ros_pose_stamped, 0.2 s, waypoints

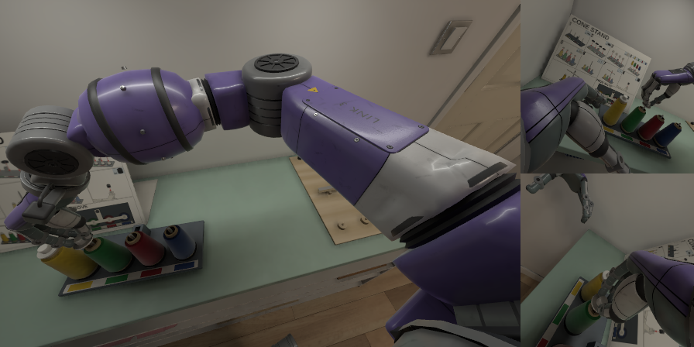R 463 199 165, 0 0 -100, 31 95 0, 7, tips 14 34 124, 24 58 125, 6 54 125, -10 43 56. L 337 395 175, 6 -86 -50, -100 -7 0, 96, tips 15 12 123, 21 -106 124, 4 -106 125, -13 -107 122. Base. Head -29 46. Camera 165 -39 489, 61 -34 -72, -48 -87 0
right_pose: {position: {x: 0.4632, y: 0.1994, z: 0.1649}, orientation: {x: -0.159, y: -0.987, z: -0.001, w: 0.002}}
right_gripper: {position: 0.0074}
right_thumb: {thumb_x: 0.0145, thumb_y: 0.0337, thumb_z: 0.1241}
right_index: {index_x: 0.0243, index_y: 0.0581, index_z: 0.1247}
right_middle: {middle_x: 0.0058, middle_y: 0.0542, middle_z: 0.1254}
right_ring: {ring_x: -0.0099, ring_y: 0.0430, ring_z: 0.0556}
left_pose: {position: {x: 0.3365, y: 0.3945, z: 0.1755}, orientation: {x: 0.634, y: -0.590, z: 0.367, w: 0.341}}
left_gripper: {position: 0.0960}
left_thumb: {thumb_x: 0.0150, thumb_y: 0.0120, thumb_z: 0.1231}
left_index: {index_x: 0.0211, index_y: -0.1057, index_z: 0.1242}
left_middle: {middle_x: 0.0040, middle_y: -0.1062, middle_z: 0.1253}
left_ring: {ring_x: -0.0125, ring_y: -0.1069, ring_z: 0.1216}
base: {forward: 0.0000, left: 0.0000, turn_left: 0.000}
head: {pan: -0.506, tilt: 0.800}

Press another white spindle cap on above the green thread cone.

right_pose: {position: {x: 0.4647, y: 0.1968, z: 0.1648}, orientation: {x: -0.158, y: -0.987, z: -0.014, w: -0.017}}
right_gripper: {position: 0.0000}
right_thumb: {thumb_x: 0.0147, thumb_y: 0.0415, thumb_z: 0.1219}
right_index: {index_x: 0.0230, index_y: 0.0532, index_z: 0.1232}
right_middle: {middle_x: 0.0060, middle_y: 0.0498, middle_z: 0.1235}
right_ring: {ring_x: -0.0099, ring_y: 0.0427, ring_z: 0.0560}
left_pose: {position: {x: 0.3364, y: 0.3947, z: 0.1756}, orientation: {x: 0.634, y: -0.590, z: 0.367, w: 0.341}}
base: {forward: -0.0002, left: -0.0001, turn_left: 0.000}
head: {pan: -0.503, tilt: 0.799}
